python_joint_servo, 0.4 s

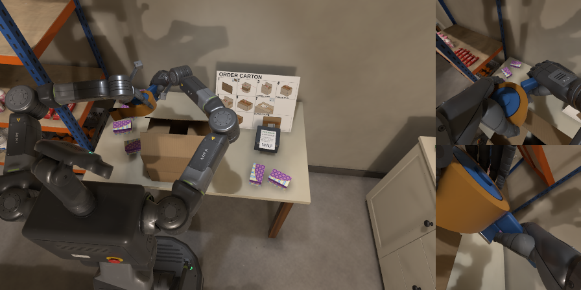R joints 100 26 -101 68 -66 41 146, 634 -55 1124, 26 7 -96, 41 90 17, 0, tips 67 59 106, 22 60 105, 5 69 118, -13 83 119, -35 97 103. L joints 109 16 -90 95 -105 94 -37, 507 -15 1192, 23 -45 -86, -58 -78 25, 96, tips 9 0 124, 21 -116 117, 2 -115 122, -14 -113 119, -28 -107 101. Torso joints 374. Base. Camera -281 -374 2047, 57 4 -82, 8 -100 0
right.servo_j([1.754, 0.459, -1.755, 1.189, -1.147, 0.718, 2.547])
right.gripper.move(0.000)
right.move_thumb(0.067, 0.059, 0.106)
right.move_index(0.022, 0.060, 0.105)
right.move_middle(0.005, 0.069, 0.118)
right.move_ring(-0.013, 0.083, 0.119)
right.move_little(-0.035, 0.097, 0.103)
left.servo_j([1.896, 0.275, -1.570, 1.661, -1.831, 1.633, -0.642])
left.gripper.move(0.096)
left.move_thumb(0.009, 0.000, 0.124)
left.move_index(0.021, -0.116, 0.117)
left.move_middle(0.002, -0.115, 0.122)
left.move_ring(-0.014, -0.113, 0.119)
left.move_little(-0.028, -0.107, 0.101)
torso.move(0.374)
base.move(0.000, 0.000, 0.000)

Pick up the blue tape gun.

right.servo_j([1.772, 0.448, -1.763, 1.191, -1.141, 0.721, 2.610])
right.move_thumb(0.032, 0.065, 0.102)
right.move_index(0.021, 0.041, 0.064)
right.move_middle(0.005, 0.040, 0.064)
right.move_ring(-0.010, 0.036, 0.062)
right.move_little(-0.022, 0.038, 0.052)
left.servo_j([1.879, 0.276, -1.566, 1.656, -1.830, 1.607, -0.647])
left.gripper.move(0.086)
left.move_thumb(0.016, -0.034, 0.124)
left.move_index(0.020, -0.096, 0.124)
left.move_middle(0.003, -0.099, 0.125)
left.move_ring(-0.013, -0.106, 0.121)
